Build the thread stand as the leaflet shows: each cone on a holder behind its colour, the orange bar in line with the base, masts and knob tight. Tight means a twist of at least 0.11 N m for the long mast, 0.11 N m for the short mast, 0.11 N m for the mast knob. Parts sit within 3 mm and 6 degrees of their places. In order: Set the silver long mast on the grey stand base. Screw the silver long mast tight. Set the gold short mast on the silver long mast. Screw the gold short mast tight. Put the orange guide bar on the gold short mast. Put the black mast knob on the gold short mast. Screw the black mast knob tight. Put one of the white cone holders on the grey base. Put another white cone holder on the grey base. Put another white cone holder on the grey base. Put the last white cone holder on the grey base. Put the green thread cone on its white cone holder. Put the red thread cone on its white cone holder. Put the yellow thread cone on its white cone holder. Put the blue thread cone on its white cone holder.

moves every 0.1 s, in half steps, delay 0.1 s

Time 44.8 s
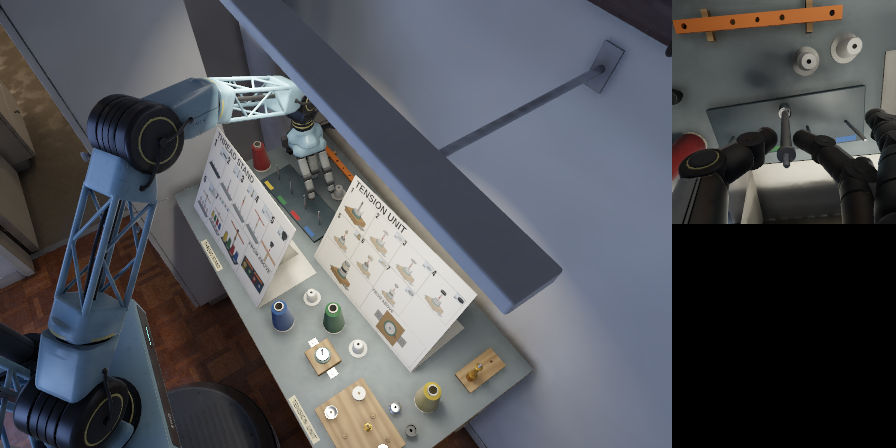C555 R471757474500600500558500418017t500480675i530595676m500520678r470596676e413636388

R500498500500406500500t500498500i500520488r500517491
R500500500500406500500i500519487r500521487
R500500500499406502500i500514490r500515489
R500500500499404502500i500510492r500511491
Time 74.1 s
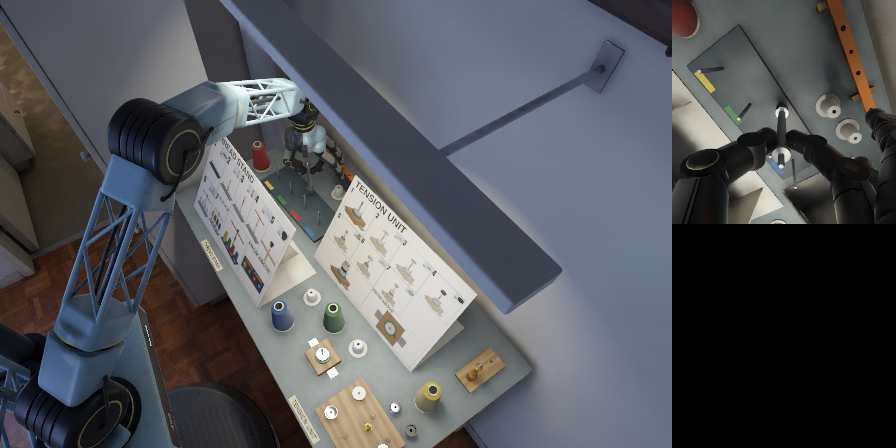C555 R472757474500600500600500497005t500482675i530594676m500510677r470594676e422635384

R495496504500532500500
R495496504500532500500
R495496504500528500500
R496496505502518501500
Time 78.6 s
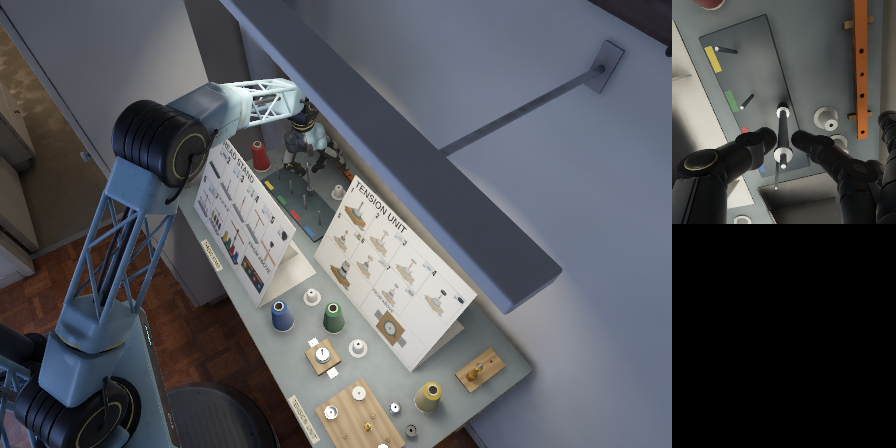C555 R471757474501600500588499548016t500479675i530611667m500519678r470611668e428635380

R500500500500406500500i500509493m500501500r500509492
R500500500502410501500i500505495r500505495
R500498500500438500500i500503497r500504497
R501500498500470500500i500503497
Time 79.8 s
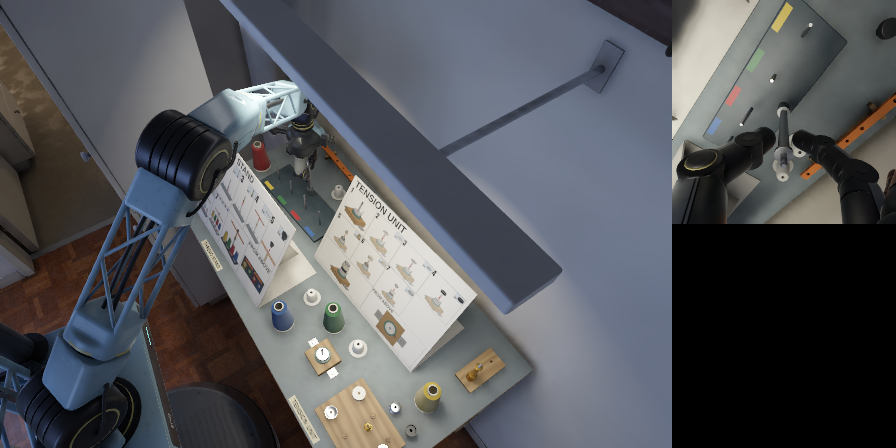C555 R471757474501600500533500594016t500479676i530625657m500518678r470624657e434636377

R501498498500508500500t500502499i500499501m500496498
R501498498500528500500t500508496i500495505m500486494r500496504
R500500500500548500500t500516493i500493506m500476488r500493506
R500498500500558500500t500519491i500493506m500471485r500493506
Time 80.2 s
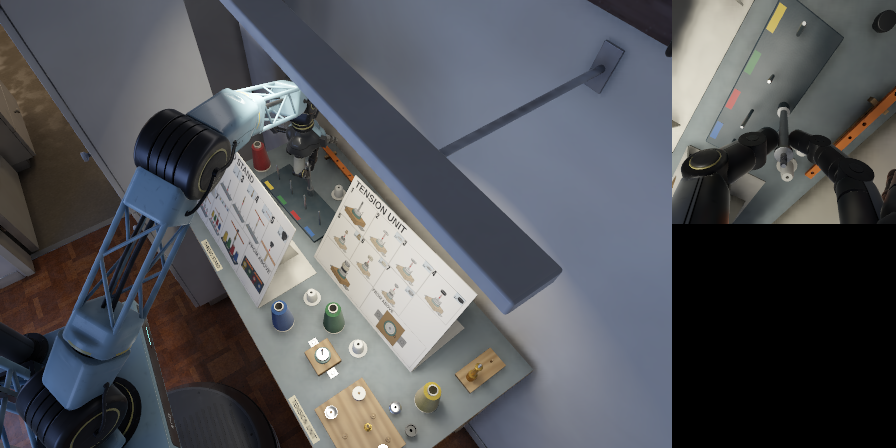C555 R471757474500600500547500588007t500483675i530623659m500514677r470623659e432636378

R500496500500560500500i500492506r500492506
R501498498500560500500t500519492i500492506r500492506
R500496500500560500500i500492506r500492506
R500496500500560500500i500492505r500492505
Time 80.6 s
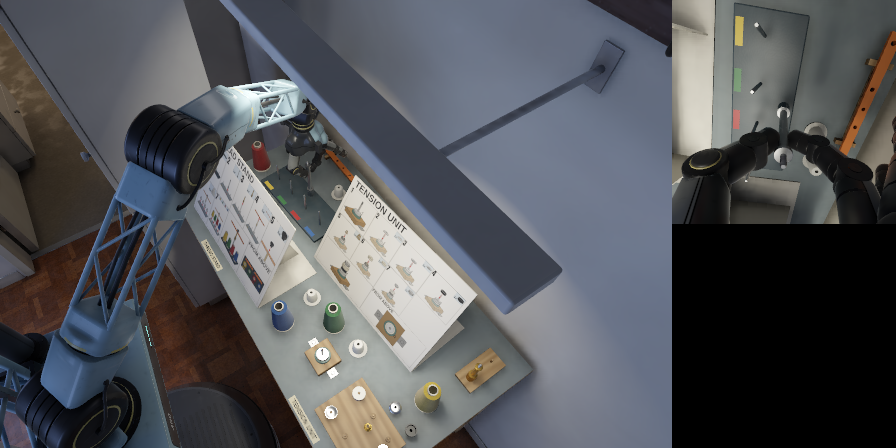C555 R471757474500600500577500564005t500484675i530614665m500513677r470614665e429635380

R500498500500558500500i500492505r500492505
R501496498501542498500
R500496500501526498500i500493504r500493504
R500498500500512500500
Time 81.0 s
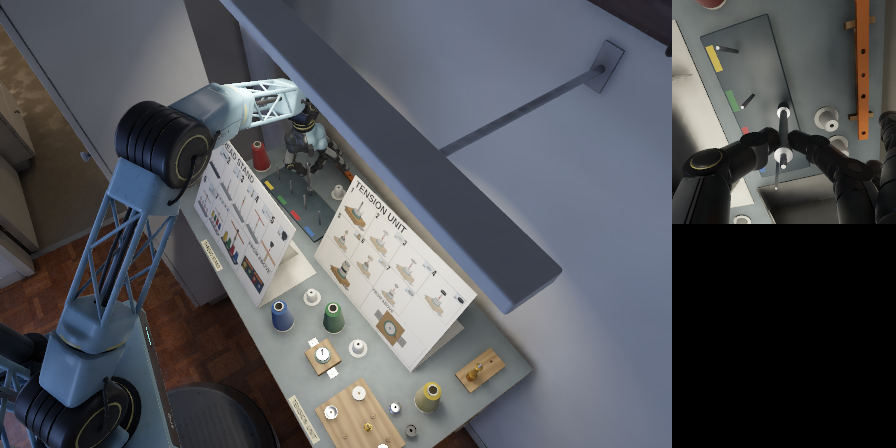C555 R471757474500600500596500528005t500484675i530605672m500513677r470605672e425635382

hold
Ri500497501r500497501
hold
R501498498500502500500i500497501r500497501
R501496498500512500500i500496502r500496501
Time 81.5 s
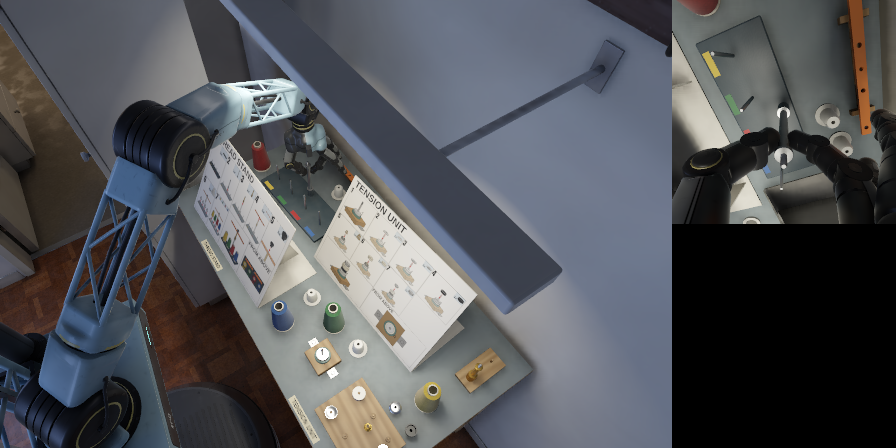C555 R471757474500600500597500524005t500484675i530598675m500513677r470598675e425635382

R500496500500522500500
R500498500500528500500
R500498500500528500500
R500496500500518500500
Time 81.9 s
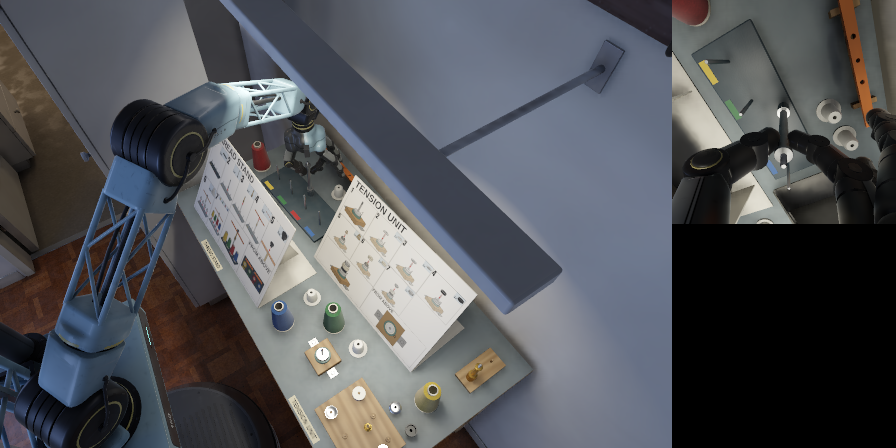C555 R471757474500600500599500512005t500484675i530595676m500513677r470594676e423635383

hold
hold
Rt500514494m500479490
Rt500505498m500492497
Rt500499500m500501500
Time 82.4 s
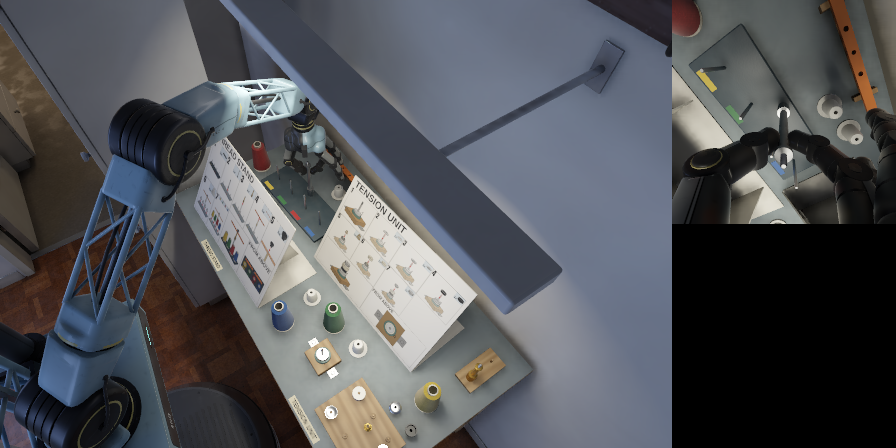C555 R471757474500600500600500504006t500484675i530595677m500513677r470594676e423635383

hold
Rt500499500
R501500498m500500499
Rt500497500i500502499m500503500r500502499
Rt500493500i500511494m500508500r500511495
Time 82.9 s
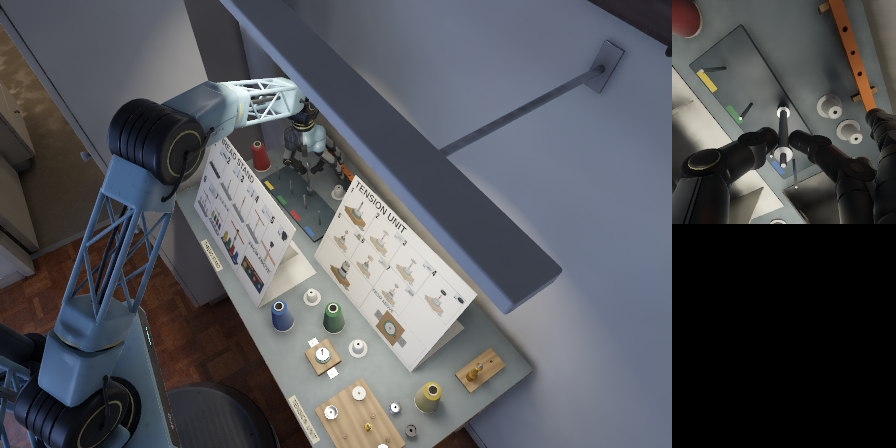C555 R471757474500600500600500504010t500481676i530595677m500515677r470594676e423635383

Rt500490500i500517491m500509501r500516491
Rt500493500i500517490r500521488
Rt500497500i500516489r500519488
Ri500512491r500513490
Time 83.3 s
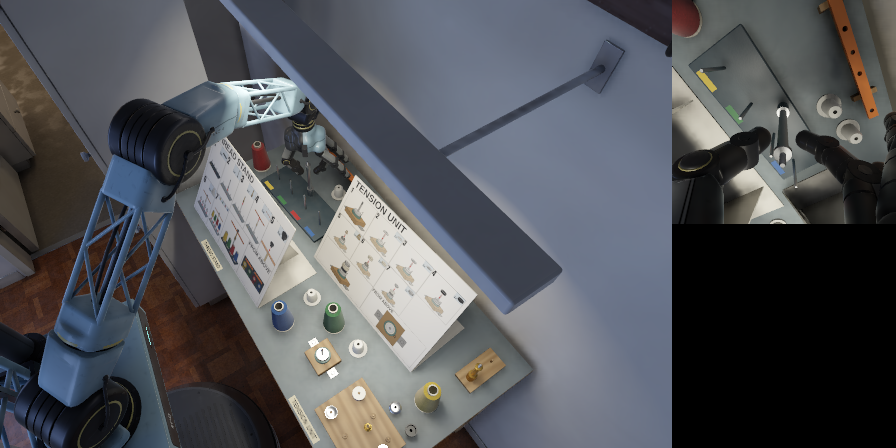C555 R471757474500600500600500504027t500473676i530612667m500524678r470614666e423635383

Ri500510492r500506494
Ri500506495r500505496
Ri500504497r500503497
hold
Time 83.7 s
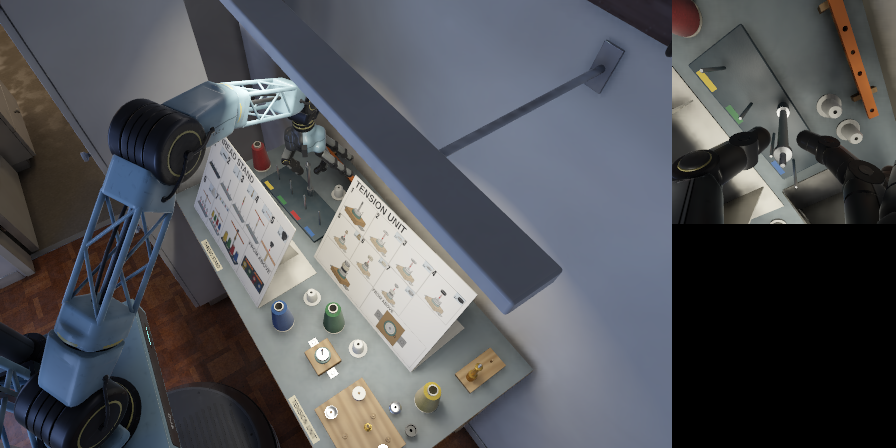C555 R471757474500600500600500504028t500473676i530624658m500524678r470620661e423635383

Rr500505496
R500496500i500501499r500505496
R500476500r500508493
R498450499r500504496
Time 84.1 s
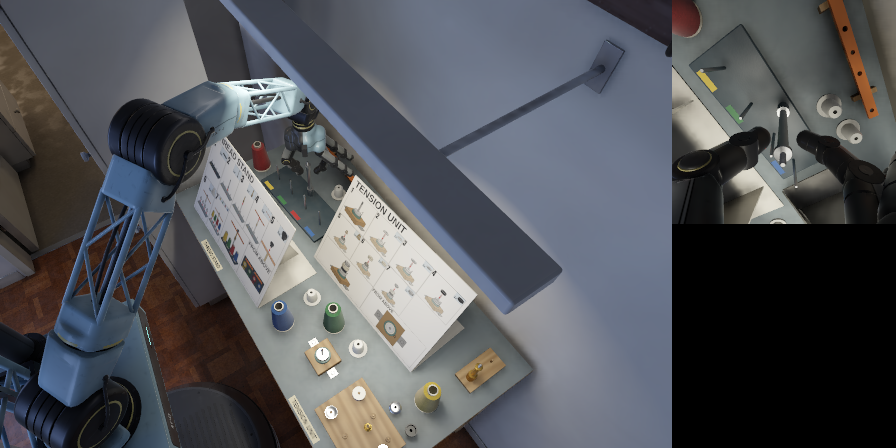C555 R471757474500600499600500504028t500473676i530623659m500524678r470622659e423635383

R500426497503500500500
R502412497t500498500m500502500
R512410487505502496500t500496500m500504500
R522412474510504493500m500504500
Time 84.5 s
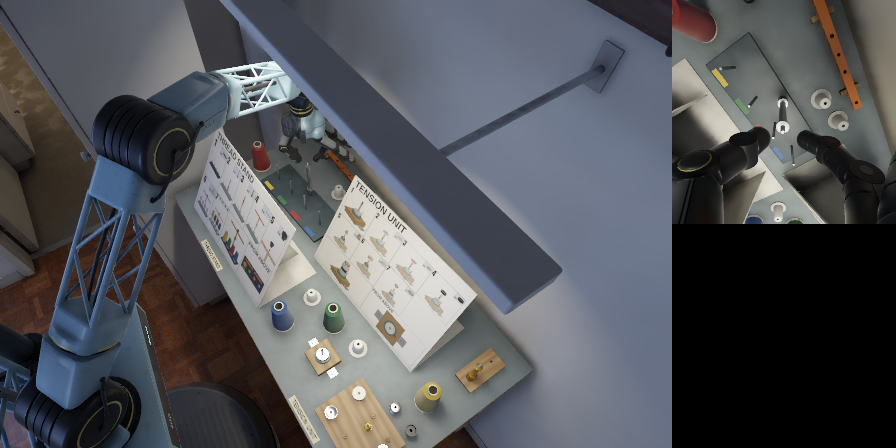C555 R472739473501600502600498503031t500472676i530623659m500526678r470625657e420627377

R538416451516504492500
R555422431518506489500
R567434415519508487500
R571444406519508484500
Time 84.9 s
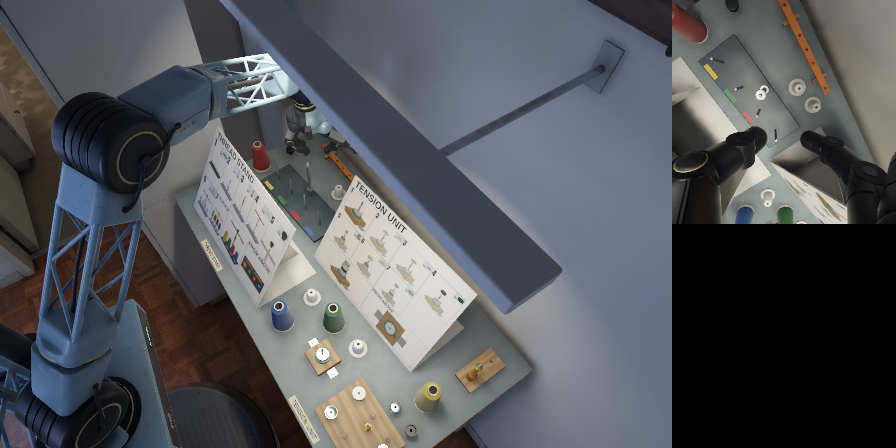C555 R481724462509599513600491499036t500469676i530623659m500528678r470625657e417616365

R574456401519508484500
R574464398516508485500
R574472395515510483500
R574476395513510482500
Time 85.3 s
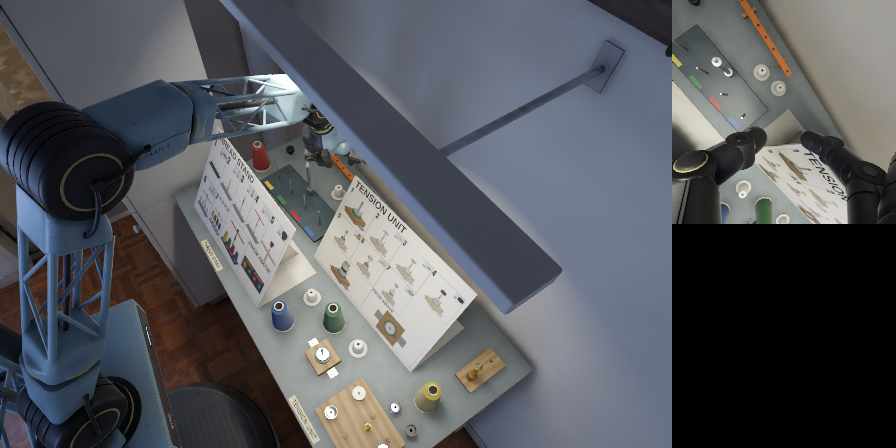C555 R497715442521595525598481492036t500469676i530623659m500528678r470625657e414604346

R575482394509510484500
R575486394505510486500
R573492392504510488500
R573494392503510490500
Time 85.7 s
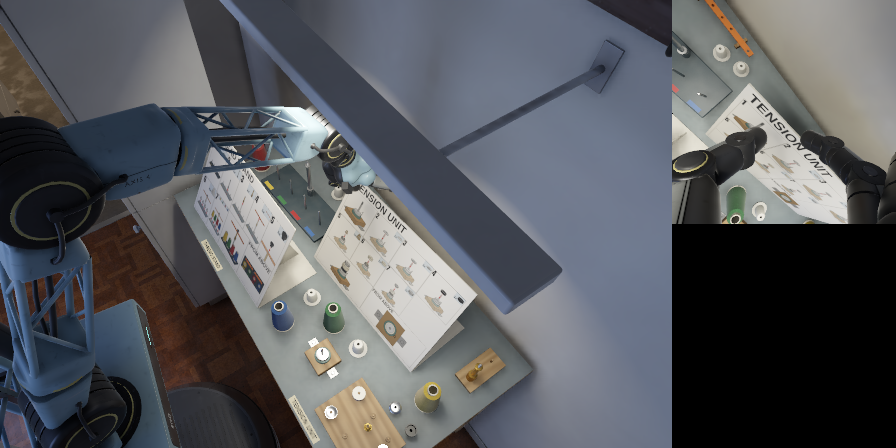C555 R515711417534589529594470482036t500469676i530623659m500528678r470625657e411598331

R573496392499510492500
R573500392495510494500
R572502394492510497500
R573504392492510501500
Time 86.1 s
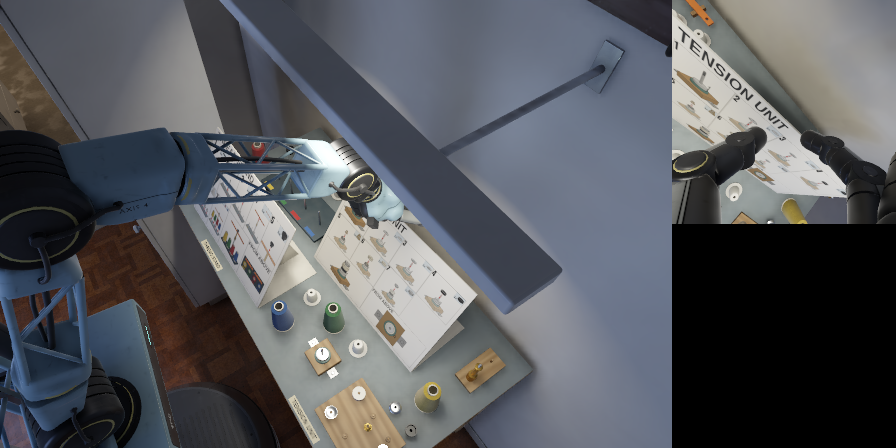C555 R530711394540588525591465477036t500469676i530623659m500528678r470625657e414597325

R575508394489510505500
R575512394487508508500
R575516394486506509500
R573520392486504512500
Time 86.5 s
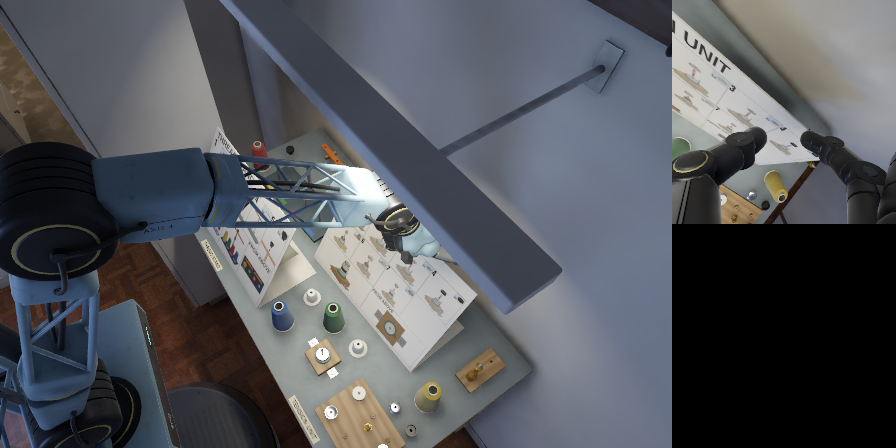C555 R546713371536592515591468474036t500469676i530623659m500528678r470625657e423600323

R572526394485502517500
R572532397486502519500
R573544400489500522500
R571554406491500523500
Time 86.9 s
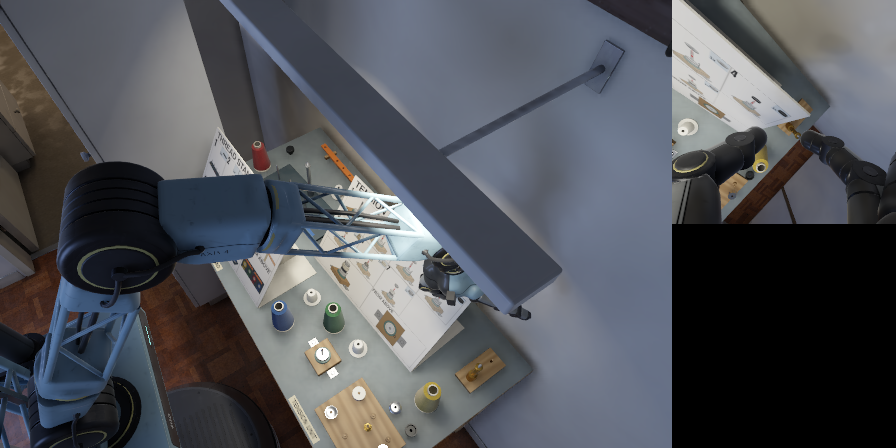C555 R561720349523597506595479476036t500469676i530623659m500528678r470625657e440609322

R564566415492502521500
R555578428492502521500
R540586448493500520500
R529590464495500516500
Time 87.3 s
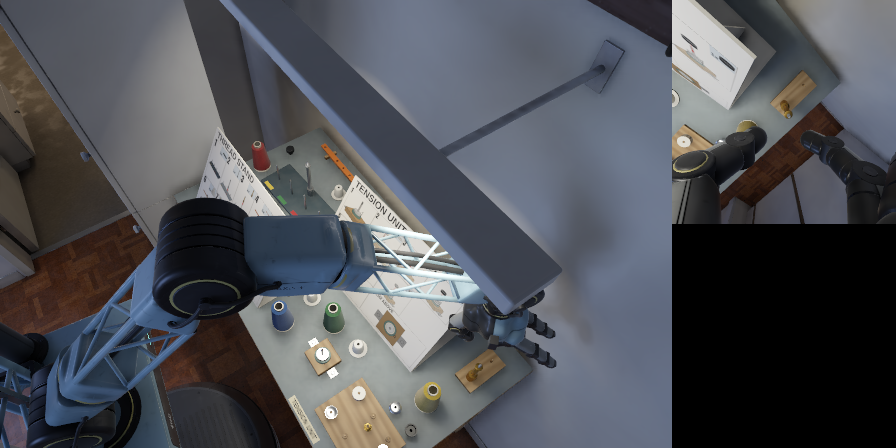C555 R572736333506600501597494476036t500469676i530623659m500528678r470625656e461624320

R516580482499500512500
R507562493500500507500
R502534497
hold
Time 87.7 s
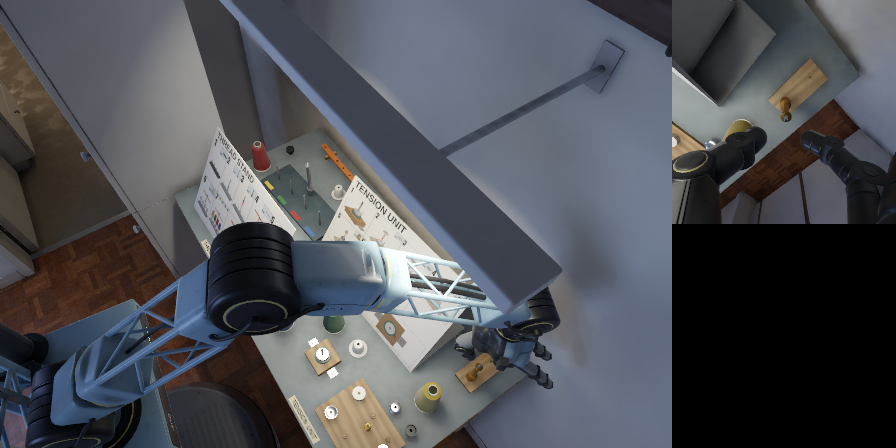C555 R574750331500600500597500476036t500469676i530623659m500528678r470625657e469633320

hold
hold
R503522500500502500500
R504544501
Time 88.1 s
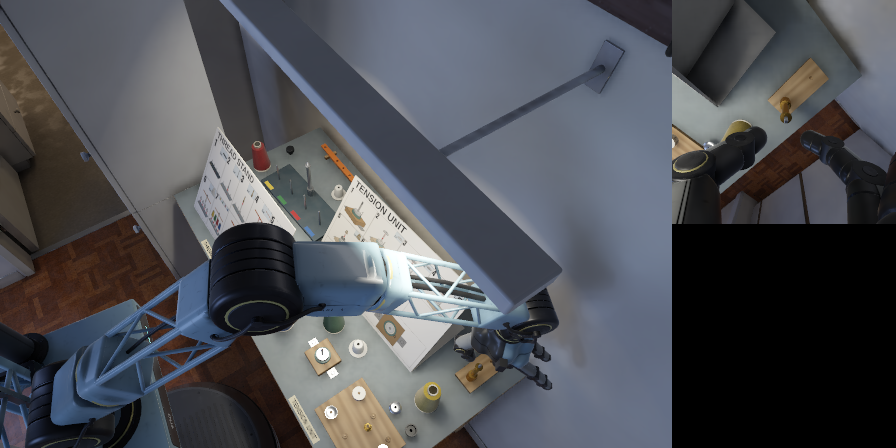C555 R574750331500600500597500476036t500469676i530623659m500528678r470625656e469633320

R503558500
R500558500
R500556500
R500560500
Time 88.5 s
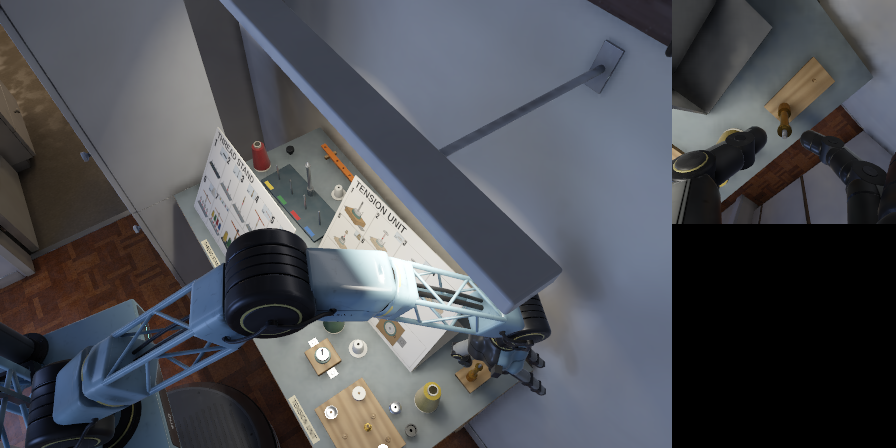C555 R575761331500600500597500476036t500469676i530623659m500528678r470625656e473638321

R500560500
R498558499
R500558500
R500556500t500502500m500498500
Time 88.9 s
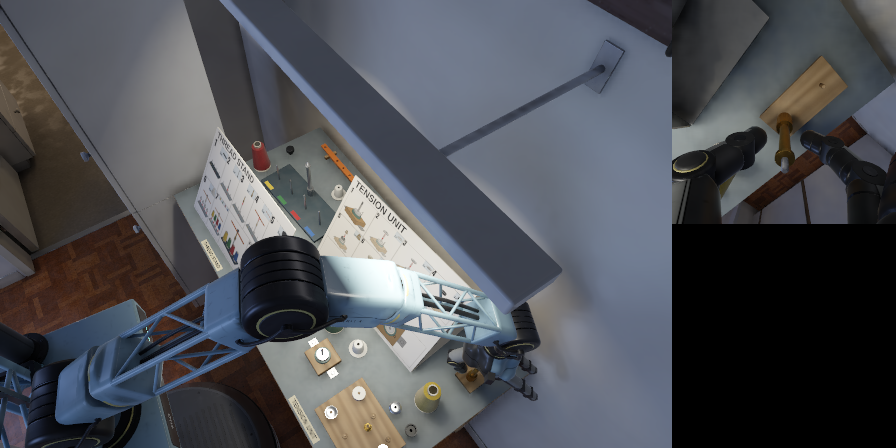C555 R575776331500600500597500475036t500469676i530623659m500528678r470625656e478645322

R500542500t500501500m500499500
R498522499t500505499i500500499m500492498r500498502
R498508499t500501500i500502498m500499500r500500501
Rt500502500i500502498m500498500
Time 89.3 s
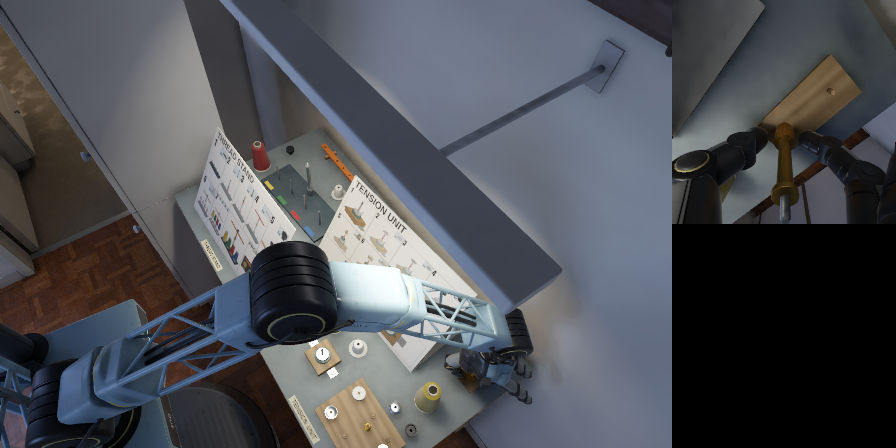C555 R575782331500600500597500475029t500472675i530621660m500524677r470624657e480648322

Rt500507498i500501499m500491497r500496503
Rt500501500i500504497m500500501r500499500
Rt500503500m500498501r500502498
R500500500t500504501m500504502
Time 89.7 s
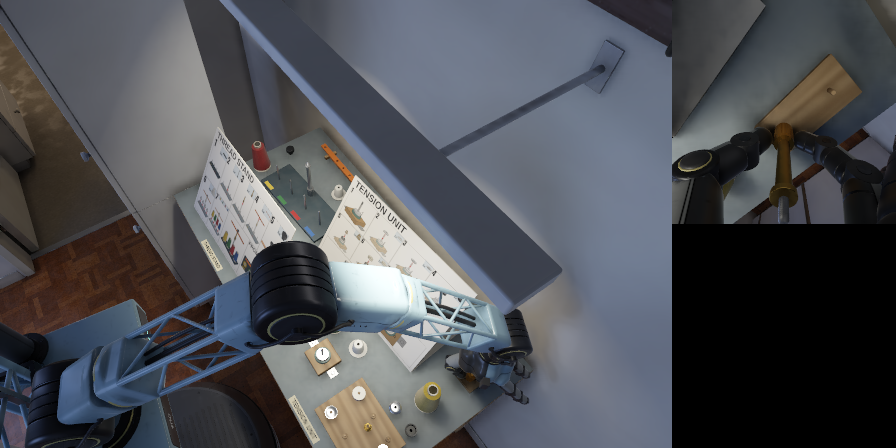C555 R575782331500600500597500475024t500475675i530623659m500522678r470619662e479648322

Rt500508501
Rt500502499i500499500m500494498r500503497
Rt500508497i500494505m500481494r500499500
Rt500515493i500493506m500470488r500496503
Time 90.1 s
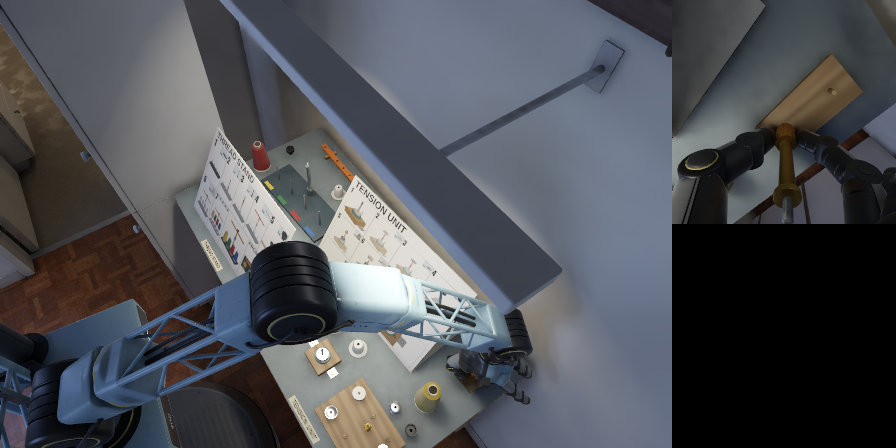C555 R575782331500600500597500475019t500479675i530623658m500521677r470621660e479648322

Rt500518492i500492506m500471487r500494505
Rt500520492i500492506r500495504
Ri500492506r500496503
Rt500519492i500492505r500496503
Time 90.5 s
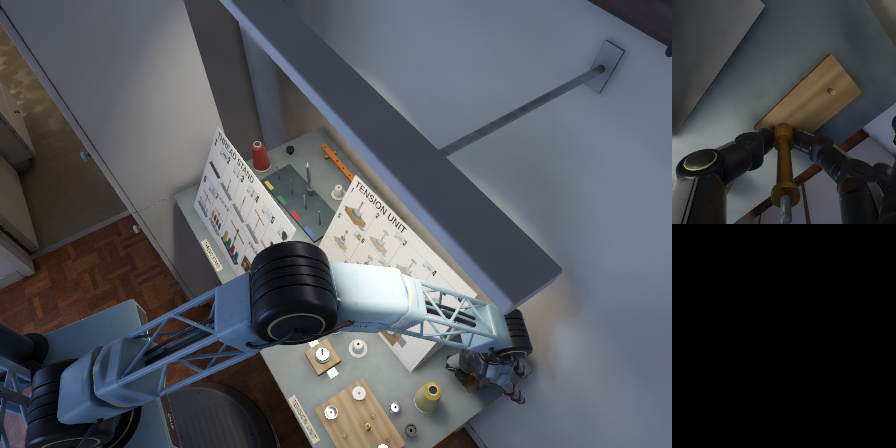C555 R575782331500600500597500475014t500480675i530613666m500517677r470612667e479648322

Ri500492505m500472487
Ri500492505
R500496500i500492505r500498501
R500476500i500492504
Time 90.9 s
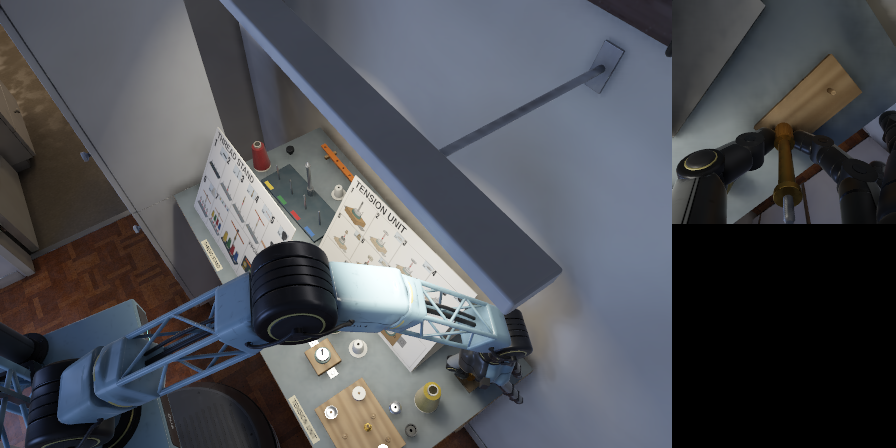C555 R575782331500600500597500475014t500480675i530603672m500517677r470608670e479648322

R498454499500500497500i500493503
R495430496503496492500i500495502r500497502
R490418493508490486500i500496502r500496502
R483412493511484478500e436412473
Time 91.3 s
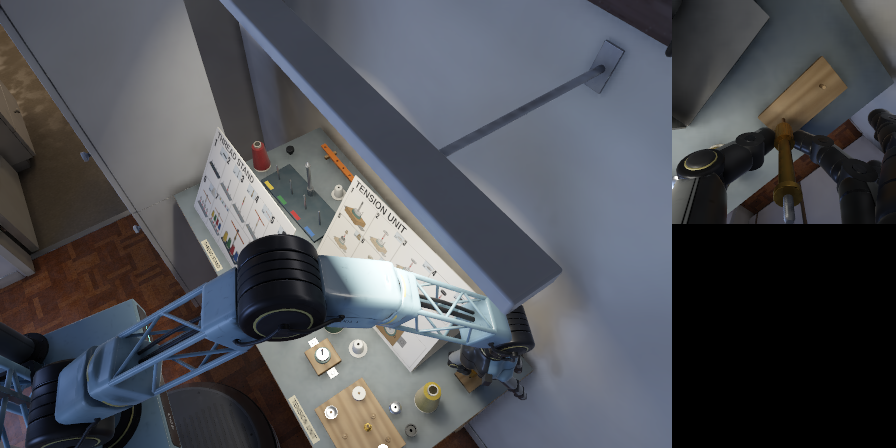C555 R574769330506600503598495479014t500480675i530596675m500517677r470605672e473638319

R474412498514478471500e420406484
R466410513510474465500r500497502e405406505
R459410522503470462500r500496502e394412520
R452408539494466461500e389416520
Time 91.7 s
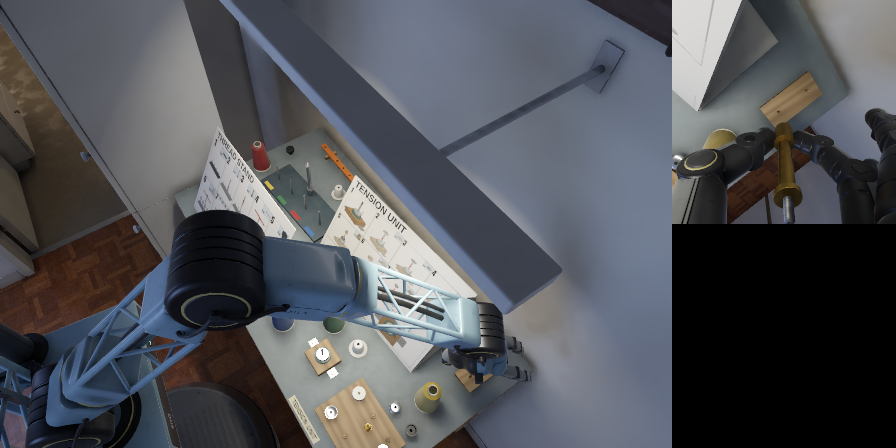C555 R569753331525596512597476493014t500480675i530594676m500517677r470602673e460623318

R444406553487460463500e387422509
R440410563484456468500r500498501
R437422570480454476500
R434440578479452482500
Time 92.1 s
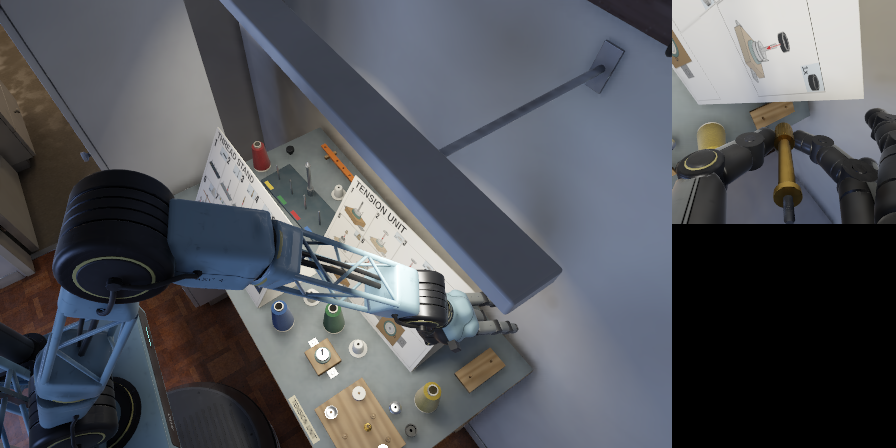C555 R558734343545588514585453525014t500480675i530594676m500517677r470599675e436606320

R431460588479448488500
R429474594479446492500
R431480598480446493500
R430482600482446494500
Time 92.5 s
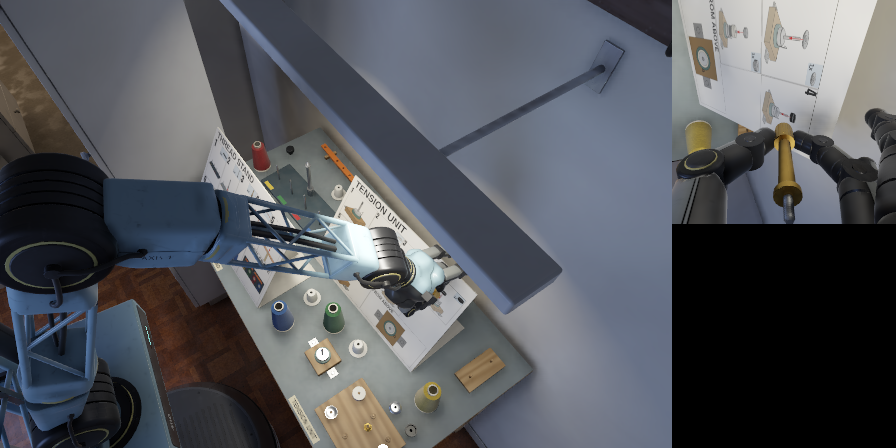C555 R543725362547586518563452561014t500480675i530594676m500517677r470598675e422599320

R430484600482446494500
R431486598483446493500
R429490602484446491500
R430492600483444490500
